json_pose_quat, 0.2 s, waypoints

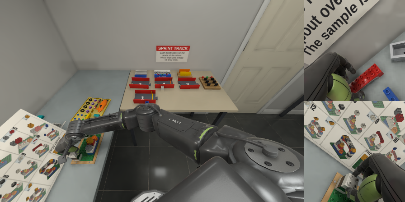R 485 197 847, 1 -1 -100, 48 88 -1, 14, tips 16 27 124, 16 67 125, 7 45 62, -11 42 56, -22 42 51. L 217 813 836, 6 7 -100, -59 -80 -9, 28, tips 15 -17 124, 15 -76 125, 7 -44 74, -10 -41 65, -21 -39 59. Base. Camera 92 -37 1439, 62 -36 -70, -50 -87 0
{"right": {"position": [0.485, 0.197, 0.847], "rotation": [0.004, 0.247, 0.969, -0.005], "gripper": 0.014, "thumb": [0.016, 0.027, 0.124], "index": [0.016, 0.067, 0.125], "middle": [0.007, 0.045, 0.062], "ring": [-0.011, 0.042, 0.056], "little": [-0.022, 0.042, 0.051]}, "left": {"position": [0.217, 0.813, 0.836], "rotation": [0.042, -0.949, 0.312, -0.015], "gripper": 0.028, "thumb": [0.015, -0.017, 0.124], "index": [0.015, -0.076, 0.125], "middle": [0.007, -0.044, 0.074], "ring": [-0.010, -0.041, 0.065], "little": [-0.021, -0.039, 0.059]}, "base": [0.000, 0.000, 0.000]}

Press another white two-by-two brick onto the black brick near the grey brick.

{"right": {"position": [0.487, 0.198, 0.846], "gripper": 0.000, "thumb": [0.019, 0.063, 0.108], "index": [0.022, 0.031, 0.109], "ring": [-0.011, 0.043, 0.056], "little": [-0.021, 0.041, 0.052]}, "left": {"gripper": 0.027, "ring": [-0.010, -0.041, 0.066]}}
